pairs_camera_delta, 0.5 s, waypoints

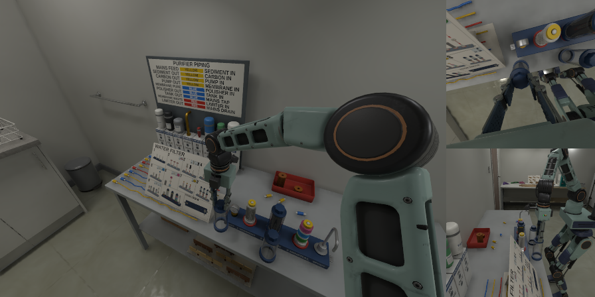R -10 211 650, 0 83 56, 91 23 -34, 36. Base. Camera 740, 0 -84 -55

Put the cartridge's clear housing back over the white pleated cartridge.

position x=+33 y=-76 z=-39 rotation rx=-0.1 ry=-37.5 rz=-25.1 grip=-14 | base forward=+0 left=+0 turn_left=+0.0
